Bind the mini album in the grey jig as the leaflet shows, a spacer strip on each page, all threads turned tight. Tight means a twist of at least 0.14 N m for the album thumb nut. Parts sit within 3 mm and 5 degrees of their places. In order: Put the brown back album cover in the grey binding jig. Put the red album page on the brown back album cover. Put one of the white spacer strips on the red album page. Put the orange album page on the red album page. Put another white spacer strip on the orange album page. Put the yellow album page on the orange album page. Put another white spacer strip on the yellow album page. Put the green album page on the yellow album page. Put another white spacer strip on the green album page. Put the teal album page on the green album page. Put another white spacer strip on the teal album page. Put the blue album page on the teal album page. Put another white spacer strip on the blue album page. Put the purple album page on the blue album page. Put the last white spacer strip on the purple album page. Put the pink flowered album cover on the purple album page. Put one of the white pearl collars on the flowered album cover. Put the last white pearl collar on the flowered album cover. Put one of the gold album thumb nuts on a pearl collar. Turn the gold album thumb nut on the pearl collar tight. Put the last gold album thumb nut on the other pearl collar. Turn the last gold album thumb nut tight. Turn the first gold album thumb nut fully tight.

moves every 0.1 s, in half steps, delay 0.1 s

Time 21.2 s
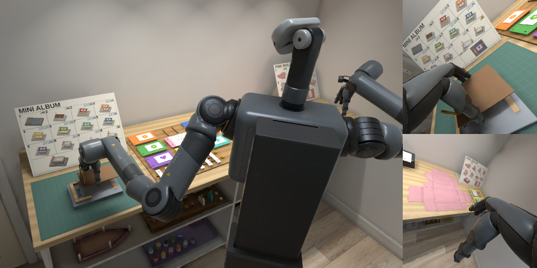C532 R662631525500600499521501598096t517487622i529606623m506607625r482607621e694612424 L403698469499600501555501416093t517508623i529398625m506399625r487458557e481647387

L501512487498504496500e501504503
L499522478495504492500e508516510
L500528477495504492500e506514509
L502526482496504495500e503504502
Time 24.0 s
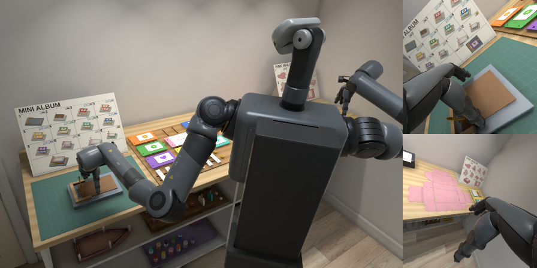C532 R662631525500600499521501598096t517487622i529606623m506607625r482607621e694612424 L404704467501600502551501414096t516512622i529394624m506394625r487460566e484651388

L508506571
L508510559499498502500
L507512542
L503514521
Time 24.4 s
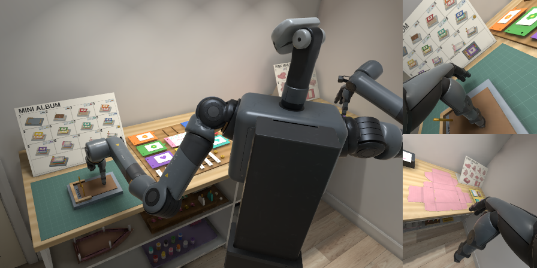C532 R661631526500600499521501598096t517487622i529606623m506607625r482607621e694612424 L406705481500600501552500415096t517512622i529394624m506394625r487460566e480655395

L501512506500498500500
L497506498
L493504496
L489504495
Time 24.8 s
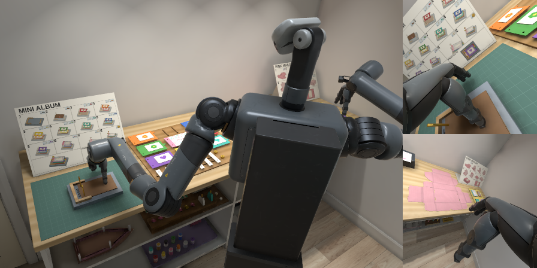C532 R662631525500600499521501598096t517487622i529606623m506607625r482607621e694612424 L406707482500600500553500415096t517512622i529394624m506394625r487460566e480656398

L485504493
L485504490
L486504489
L489504491
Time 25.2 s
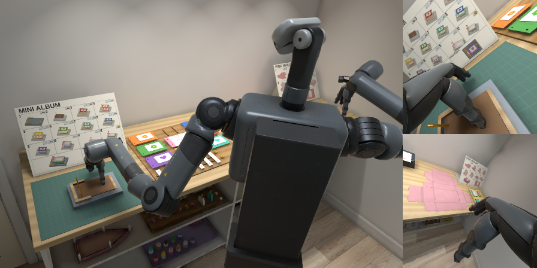C532 R662631525500600499521501598096t517487622i529606623m506607625r482607621e694612424 L403707481500600500553500415096t517513622i529394624m506394625r487460566e478655398

L492504495t500498501
L495502497
hold
hold
L500494500t498498500
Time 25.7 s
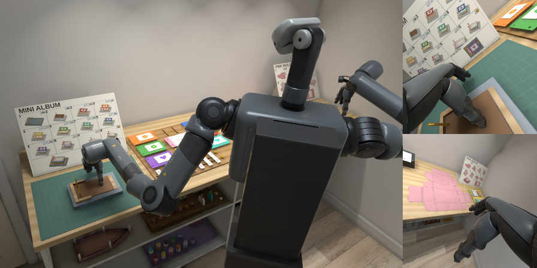C532 R662631525500600499521501598096t517487622i529606623m506607625r482607621e694612424 L402707480500600500553500415096t518513622i529394624m506394625r487460566e478655398

L500482500
L500466500
L500454500t500501500
L502446501
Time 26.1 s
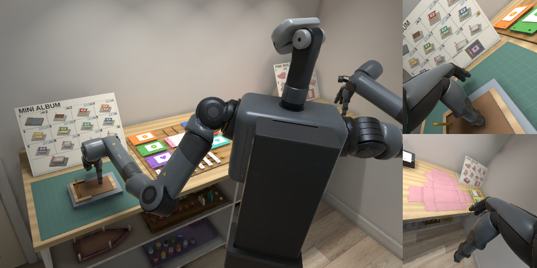C532 R661631526500600499521501598096t517487622i529606623m506607625r482607621e694612424 L401704480500600500553500415096t516511622i529394624m506394625r487460566e478654397

L502446501500502500500t501501500
L500454500
L500466500
L500482500
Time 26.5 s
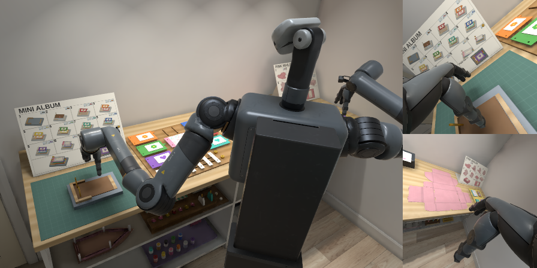C532 R662631525500600499521501598096t517487622i529606623m506607625r482607621e694612424 L402693480500600500553500415096t517512622i529394624m506394625r487460566e475651395

hold
L500500500
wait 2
Lm500506500
Lm500532495
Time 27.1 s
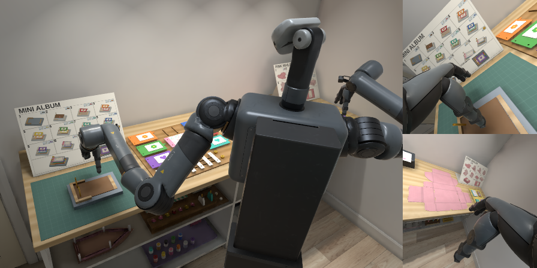C532 R662631525500600499521501598096t517487622i529606623m506607625r482607621e694612424 L401690480500600500553500415096t517512622i529394624m506394625r487460566e475650394

Lt500501500m500555474
Lm500551458
Lm500528461
hold
